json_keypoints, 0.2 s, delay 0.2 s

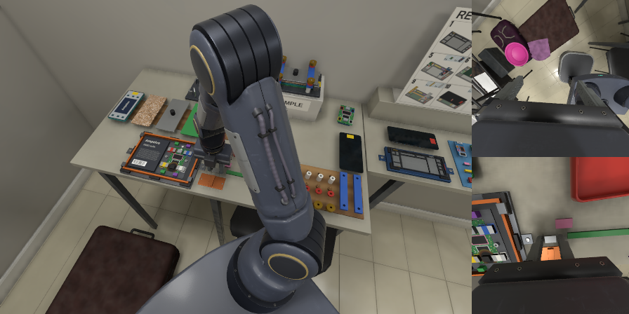R 395 -226 16, 0 1 -100, -77 -64 -1, 31. L 276 406 365, 0 0 -100, 0 -100 0, 110. Base. Head -36 56. Camera 30 -42 674, 46 -33 -83, -59 -81 0
{"right": {"points": [394.4, -227.0, 136.2, 414.3, -210.0, 16.4, 375.3, -242.5, 16.1]}, "left": {"points": [276.5, 406.2, 484.8, 276.2, 341.0, 364.9, 276.2, 471.0, 364.7]}, "base": [0.0, 0.0, 0.000], "head": [-0.631, 0.970]}

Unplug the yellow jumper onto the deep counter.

{"right": {"points": [403.5, -216.4, 171.7, 418.4, -201.6, 51.8, 388.9, -229.7, 51.6]}, "left": {"points": [275.8, 406.3, 484.9, 275.7, 341.1, 365.0, 275.7, 471.1, 364.8]}}
